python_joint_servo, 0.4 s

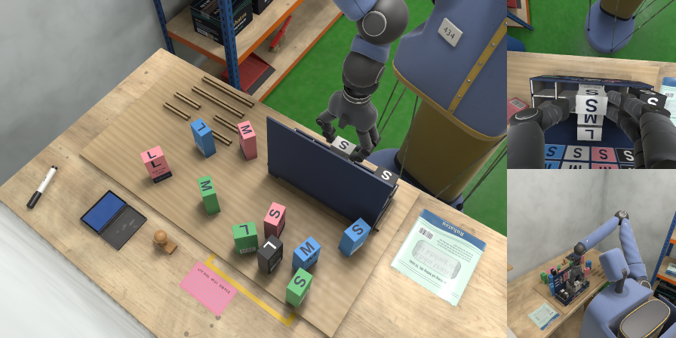R joints 129 23 -111 132 -63 23 92, 522 -21 1056, 0 0 -100, -28 96 0, 49, tips 0 -36 177, 15 35 178, -15 35 178. Torso joints 648. Base. Camera 1016 328 1916, -28 -43 -86, -80 60 -5
arm.servo_j([2.248, 0.399, -1.942, 2.302, -1.094, 0.405, 1.597])
arm.gripper.move(0.049)
arm.move_thumb(0.000, -0.036, 0.177)
arm.move_index(0.015, 0.035, 0.178)
arm.move_middle(-0.015, 0.035, 0.178)
torso.move(0.648)
base.move(0.000, 0.000, 0.000)

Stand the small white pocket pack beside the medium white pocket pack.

arm.servo_j([2.215, 0.387, -1.967, 2.311, -1.078, 0.350, 1.606])
arm.gripper.move(0.034)
arm.move_thumb(0.000, -0.029, 0.175)
arm.move_index(0.015, 0.028, 0.177)
arm.move_middle(-0.015, 0.028, 0.177)
